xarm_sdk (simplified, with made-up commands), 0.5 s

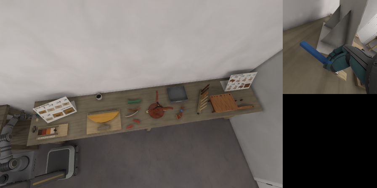R 625 -2 818, 28 -3 -96, -13 -99 -1, 13, tips 13 28 104, 17 54 105, 3 54 105. Base. Camera 11 -1272 2521, 39 -7 -92, -15 -99 1
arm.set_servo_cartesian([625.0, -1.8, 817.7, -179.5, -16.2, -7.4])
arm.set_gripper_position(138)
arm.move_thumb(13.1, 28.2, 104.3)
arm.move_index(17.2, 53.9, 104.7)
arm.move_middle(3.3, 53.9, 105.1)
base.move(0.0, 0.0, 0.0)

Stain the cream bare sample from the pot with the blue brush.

arm.set_servo_cartesian([585.0, 16.8, 858.5, -179.7, -29.5, 9.7])
arm.set_gripper_position(4)
arm.move_thumb(13.8, 42.3, 99.0)
arm.move_index(16.9, 45.7, 102.0)
arm.move_middle(3.5, 48.7, 103.2)
base.move(0.0, -0.1, 0.0)
